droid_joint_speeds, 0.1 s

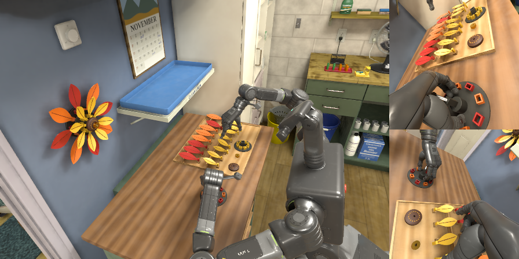R joints 126 71 -89 112 113 -71 -11, 460 -251 163, 0 0 -100, 58 82 0, 72, tips 15 -12 123, 15 106 124, 6 44 74, -10 40 66, -22 39 60. L joints 80 38 -60 122 71 -77 19, 445 41 35, 0 -1 -100, -52 85 0, 42, tips 15 -18 124, 24 -75 125, 6 -75 125, -10 -41 64, -22 -40 58. Torso joints 145. Base. Camera 145 752 920, 38 -73 -57, -90 -42 -6

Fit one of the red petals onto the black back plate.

[0.00, 0.00, 0.00, 0.00, 0.00, 0.00, 0.00, 0.25, 0.000, 0.000, 0.000, 0.000, 0.000, 0.000, 0.000, 0.000, 0.000, 0.000, 0.000, 0.000, 0.000, 0.000, 0.000, 0.08, -0.03, 0.04, -0.01, 0.08, -0.07, 0.03, 0.57, 0.000, 0.000, 0.000, 0.000, 0.000, 0.000, 0.010, 0.001, 0.000, 0.000, 0.004, 0.010, 0.000, 0.000, 0.000, 0.000, 0.000, 0.000, 0.00]
